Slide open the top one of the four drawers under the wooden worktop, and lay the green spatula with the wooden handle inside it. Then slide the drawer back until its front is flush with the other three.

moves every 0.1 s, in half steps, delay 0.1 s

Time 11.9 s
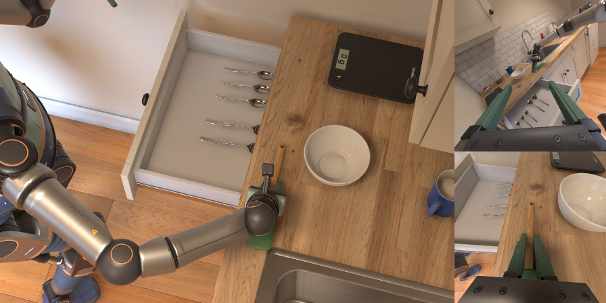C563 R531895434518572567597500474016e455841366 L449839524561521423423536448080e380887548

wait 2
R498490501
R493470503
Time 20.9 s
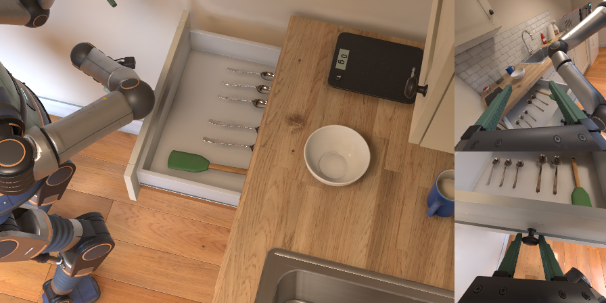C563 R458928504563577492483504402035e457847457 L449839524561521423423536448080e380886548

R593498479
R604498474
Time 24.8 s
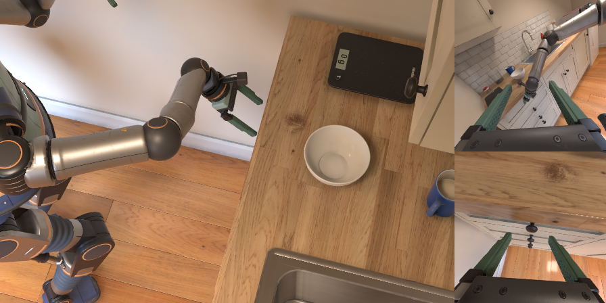C563 R521915488564577493483505402080e470837429 L449839524561521423423536448080e380886547

R467468504
R482484503
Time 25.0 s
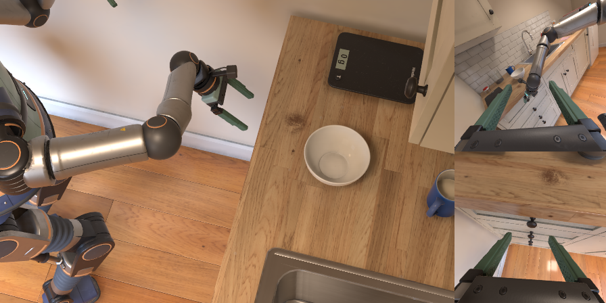C563 R516910488564577493483505402080e471834428 L449839524561521423423536448080e380886547

R492494501
R498498501
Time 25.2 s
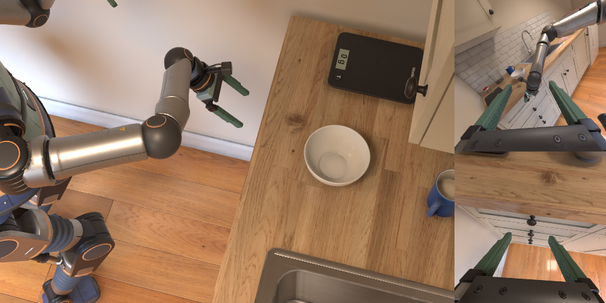C563 R514908489564577493483505402080e471832428 L449839524561521423423536448080e380886547

hold
hold
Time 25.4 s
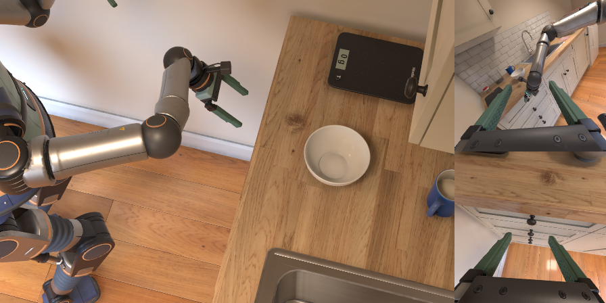C563 R513907489563577493483505402080e471832428 L449839524561521423423536448080e380886547

hold
hold
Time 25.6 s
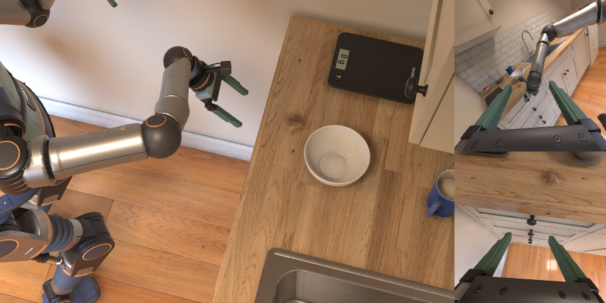C563 R513907489563577492483505402080e471832428 L449839524561521423423536448080e380886547

hold
hold
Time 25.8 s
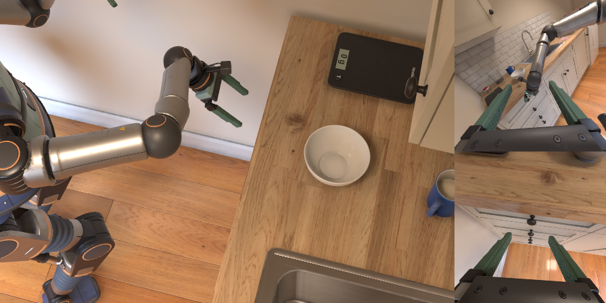C563 R514907489563577492483505402080e471832428 L449839524561521423423536448080e380886548

hold
hold
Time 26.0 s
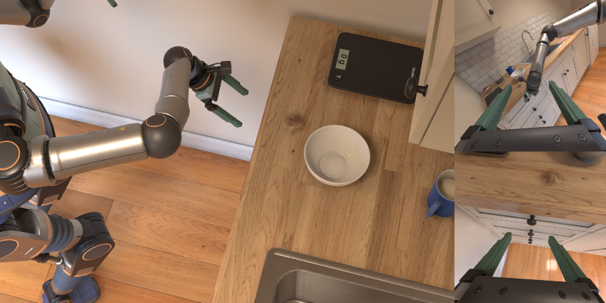C563 R514907489563577492483505402080e471832428 L449839524561521423423536448080e380886548

done
